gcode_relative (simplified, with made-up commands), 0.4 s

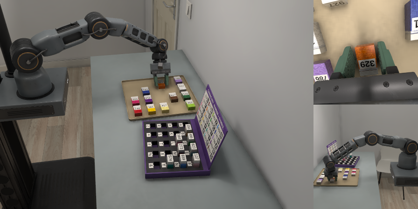R 643 89 27, 1 -44 -90, -100 -3 1, 44. Base. Camera 383 -1138 804, 15 79 -59, 98 -18 2

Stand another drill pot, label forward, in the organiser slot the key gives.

G91 G1 X-0.7 Y18.5 Z2.5 A-12.5 B-0.4 C0.0 S43.5
